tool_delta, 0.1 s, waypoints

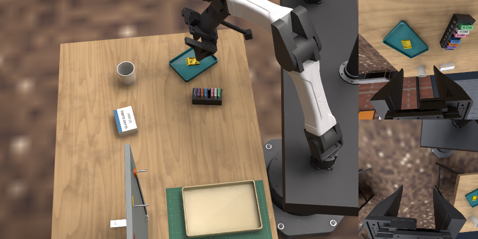R 183 1209 1435, -1 100 -4, -11 -4 -99, 75. L -1 1291 1018, -59 81 -6, 8 -1 -100, 75. Camera 2224, -4 86 51, 100 5 0

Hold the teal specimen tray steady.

R500500500 L501502500499500500500
